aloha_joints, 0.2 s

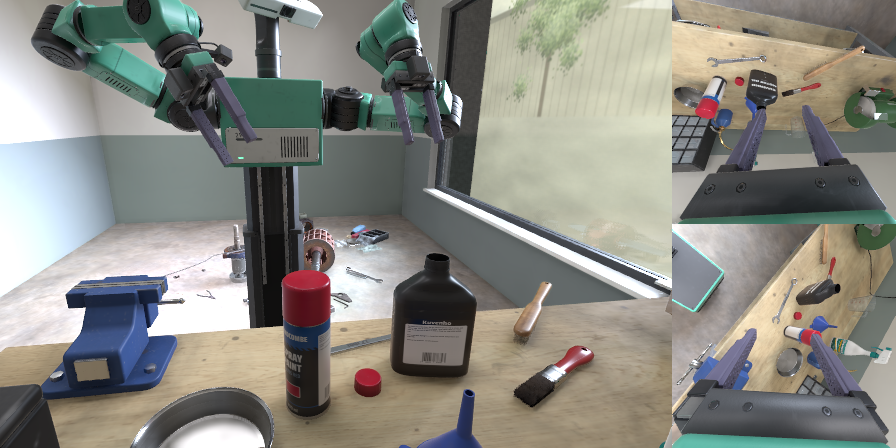R joints 145 57 -121 126 124 -57 115, 438 -77 332, 24 47 -85, 76 45 46, 80. L joints 69 68 -37 138 82 -112 68, 430 251 346, 44 10 -89, -17 98 3, 53. Torso joints 824. Camera 1037 -51 375, -93 22 -28, 22 97 1
[1.211, 1.191, -0.650, 2.401, 1.427, -1.954, 1.189, 0.66, 2.532, 0.987, -2.113, 2.196, 2.165, -0.989, 2.013, 1.00, 0.824]

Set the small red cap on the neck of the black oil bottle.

[1.331, 1.065, -0.923, 2.335, 1.279, -1.886, 1.271, 0.66, 2.533, 1.052, -2.170, 2.252, 2.114, -0.887, 2.142, 1.00, 0.823]
